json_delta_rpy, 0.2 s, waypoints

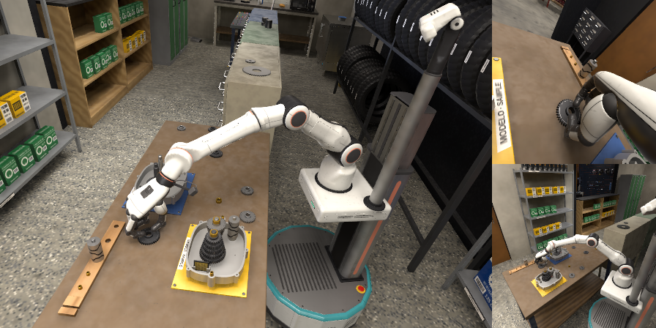R 848 260 13, 3 2 -100, 87 48 4, 10, tips 24 43 155, 25 86 157, 9 63 92, -15 60 82, -31 58 75. Base. Camera 703 1017 839, -18 -80 -57, -98 15 10

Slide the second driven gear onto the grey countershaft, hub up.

{"arm": {"position": {"x": 0.0, "y": 0.6, "z": 2.1}, "rotation": {"roll": 0.2, "pitch": -0.1, "yaw": 0.0}, "grip": 0.00, "thumb": {"thumb_x": 2.2, "thumb_y": 16.0, "thumb_z": -7.0}, "index": {"index_x": 2.6, "index_y": -14.1, "index_z": -7.1}, "middle": {"middle_x": 0.0, "middle_y": 0.0, "middle_z": -0.7}, "ring": {"ring_x": 0.0, "ring_y": 0.9, "ring_z": -1.8}, "little": {"little_x": 1.0, "little_y": 1.0, "little_z": -1.6}}, "base": {"forward": -0.1, "left": -0.5, "turn_left": 0.0}}
